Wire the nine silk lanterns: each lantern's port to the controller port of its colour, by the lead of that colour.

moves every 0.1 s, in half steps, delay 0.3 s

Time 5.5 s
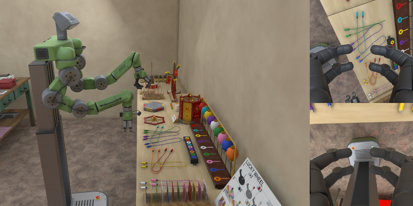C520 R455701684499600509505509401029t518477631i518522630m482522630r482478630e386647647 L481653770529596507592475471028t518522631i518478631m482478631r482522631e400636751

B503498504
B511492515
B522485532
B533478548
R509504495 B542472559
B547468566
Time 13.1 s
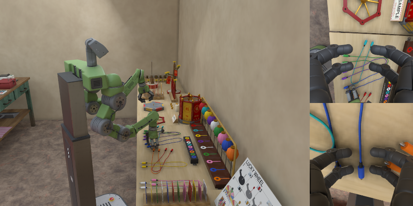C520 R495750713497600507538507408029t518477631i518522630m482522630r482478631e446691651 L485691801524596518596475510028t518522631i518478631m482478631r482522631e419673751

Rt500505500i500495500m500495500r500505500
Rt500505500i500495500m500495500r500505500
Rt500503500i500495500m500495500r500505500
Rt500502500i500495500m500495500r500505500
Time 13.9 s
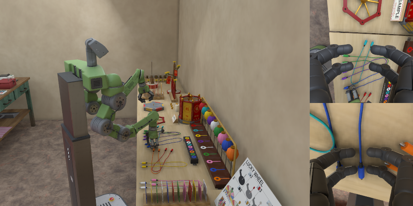C520 R495750713497600507538507408016t518484631i518516631m482515631r482485630e446691651 L485691801524596518596475510028t518522631i518478631m482478631r482522631e419673751

Rt500504500i500495500m500501500r500499500
Rt500504500i500495500
R499500498t500504500i500496500
Rt500504500i500496500
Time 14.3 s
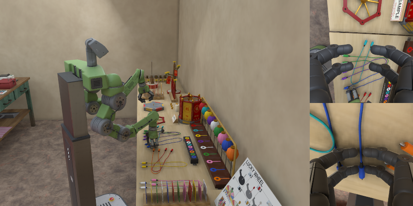C520 R495750713497600506538507408007t518487631i518510631m482512631r482488631e446691651 L485691801524596518596475510028t518522631i518478631m482478631r482522631e419673751

Rt500504500i500495500
Rt500505499i500494499
Rt500506495i500491494m500491496r500508496
Rt500515487i500477481m500478485r500522486
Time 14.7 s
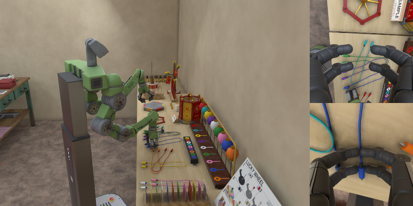C520 R495750712497600506538507408000t518492631i518506631m482514631r482487631e446691651 L485691801524596518596475510028t518522631i518478631m482478631r482522631e419673751

Rt500523478i500468467m500468473r500531474
Rt500525477i500466464m500468471r500532471
Ri500466465r500532472
Rm500468472
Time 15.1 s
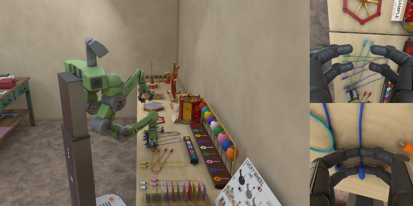C520 R495750712497600506538507408000t518492632i518505632m482511630r482488630e446691651 L485691801524596518596475510028t518522631i518478631m482478631r482522631e419673751

hold
hold
Rr500533472
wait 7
R499494498
R499486498
R499472498
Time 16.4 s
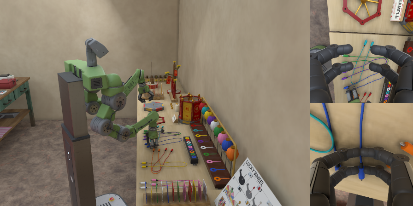C520 R495750712497600506538507408000t518493632i518505631m482510630r482489630e446691651 L485691801524596518596475510028t518522631i518478631m482478631r482522631e419673751

R498460501
R497448499
R497446499e506488506
R500466500e506496506
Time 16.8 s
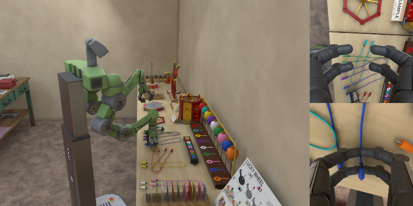C520 R495746712497600506538507408000t518493632i518505632m482510630r482489630e446690651 L485691801523596517596475510028t518522631i518478631m482478631r482522631e419673751

Re504500505
hold
hold
hold
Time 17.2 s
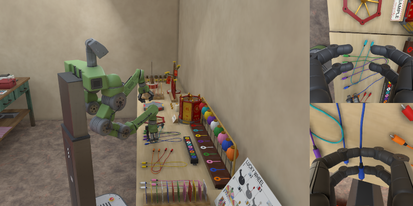C520 R495738713497600506538507408000t518493632i518505632m482510630r482489630e446688651 L485691801524596517596475510028t518522631i518478631m482478631r482522631e419674751

R506486492494506496500
R517472482489516491500e507496508 Le501498502
R535466467479528482500e508494512
R556466453471538472500e512494517
R578466437467546460500e515496518
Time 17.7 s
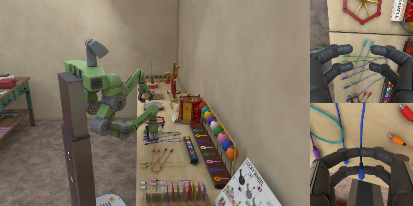C520 R495738712497600506537506407000t518493632i518505632m482510630r482489630e447687652 L485691801524596517596475510028t518522631i518478631m482478631r482522631e419674751

R592468424464552451500e517498518
R599470418465552447500
R600472417468548443500
R600474415470544438500
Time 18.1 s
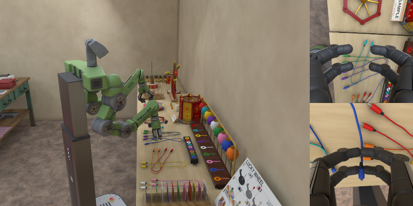C520 R508730702517597485509483402000t518493631i518505632m482510630r482489630e449687655 L485691801523596518596475510028t518522631i518478631m482478631r482522631e418673751

R600476415471542434500
R600478417472536429500
R601480419470530424500
R597484426468520420500
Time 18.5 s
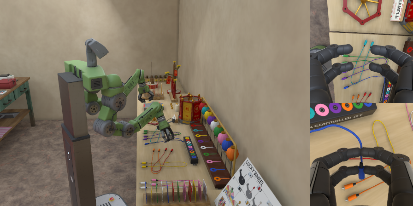C520 R531724684542578454464468412000t518493631i518505632m482510630r482489630e453689658 L485691801524596518596475510028t518522631i518478631m482478631r482522631e418673751

R591490437469512422500
R574500456472502431500
R553508476477494445500
R532518487483492463500
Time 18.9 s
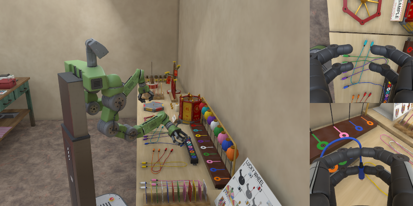C520 R553718667560538429431481431000t518494631i518505632m482510629r482489630e458697660 L485691801524596518596475510028t518522631i518478631m482478631r482522631e418673751

R518522492492494482500
R507516496496496493500
hold
hold
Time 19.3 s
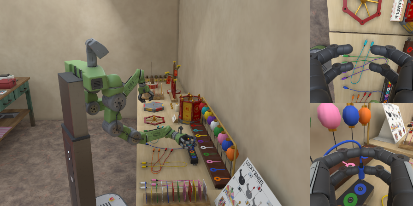C520 R566719661568500426426499432000t518494631i518505632m482510629r482489630e463702661 L485691801524596518596475510028t518522631i518478631m482478631r482522631e418673751

R499498498
R499502498
R499518498502500499500
R497532499504500499500
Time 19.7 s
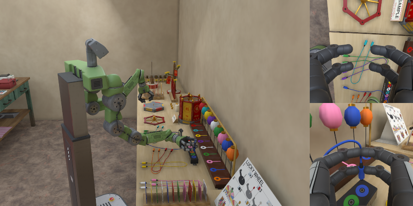C520 R567721660569496428428500431000t518494631i518505632m482511629r482489630e464703661 L485691801524596518596475510028t518522631i518478631m482478631r482522631e418673751

R497532499
R497524499
R499518498
R497514499
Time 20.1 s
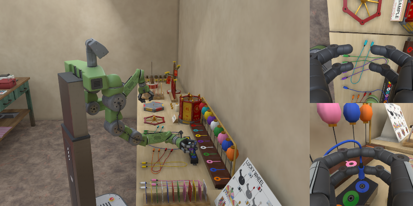C520 R567725660569497428428501431000t518494631i518505632m482511629r482489630e464703662 L485691801523596518596475510028t518522631i518478631m482478631r482522631e418673751

R497512499
R498514501
R498518501
R497522499
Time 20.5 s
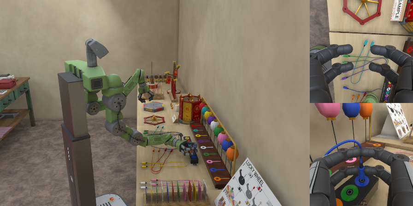C520 R567729660569497428428501431000t518494631i518505632m482511629r482489630e465704663 L485691801524596518596475510028t518522631i518478631m482478631r482522631e418673751

R497520499
hold
Rm500467471
hold
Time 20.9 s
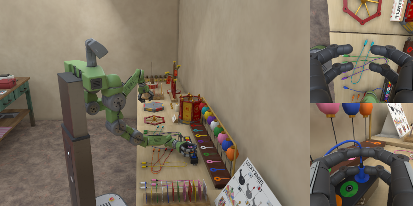C520 R567731660569497428428502431000t518494631i518505632m482511630r482489630e466704663 L484691801524596518596474510028t518522631i518478631m482478631r482522631e418673751

hold
R497510499r500532471
R497504499
R497500499
R497496499
hold
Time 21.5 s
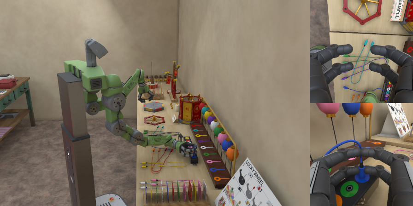C520 R567731660569497428428501431000t518494631i518505632m482511630r482489630e467704663 L484691801524596517596474510028t518522631i518478631m482478631r482522631e419673751

hold
R497500499
R497502499
hold
hold
